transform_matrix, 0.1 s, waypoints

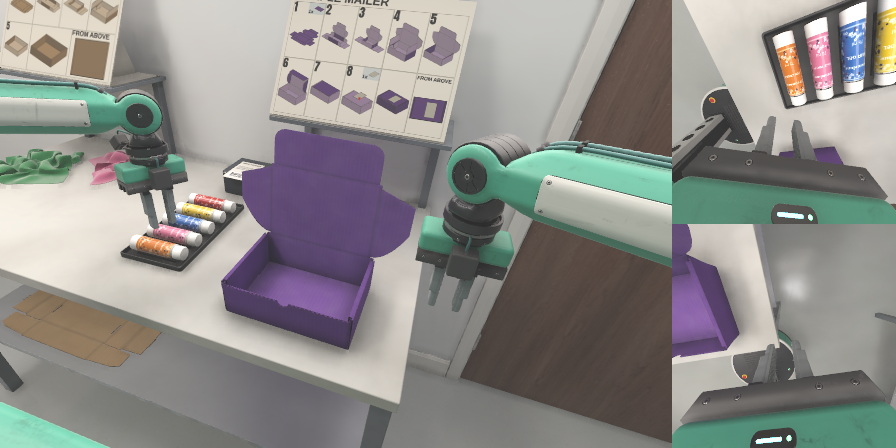R 503 -270 164, 0 -1 -100, -1 -100 1, 24. L 569 282 125, -11 -7 -99, 90 -43 -7, 24. Base. Camera 108 -194 521, 81 20 -55, 28 -96 7
right matrix: 1.000 -0.012 0.000 0.503 -0.012 -1.000 -0.007 -0.270 0.000 0.007 -1.000 0.164; gripper: 0.024
left matrix: 0.426 0.899 -0.107 0.569 0.898 -0.434 -0.071 0.282 -0.110 -0.066 -0.992 0.125; gripper: 0.024
base: 0.000 0.000 0.000

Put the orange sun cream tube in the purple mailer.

right matrix: 1.000 -0.012 -0.003 0.502 -0.012 -1.000 -0.005 -0.270 -0.003 0.005 -1.000 0.164
left matrix: 0.085 0.996 -0.014 0.587 0.996 -0.086 -0.022 0.324 -0.023 -0.012 -1.000 0.110
base: 0.000 0.000 0.001
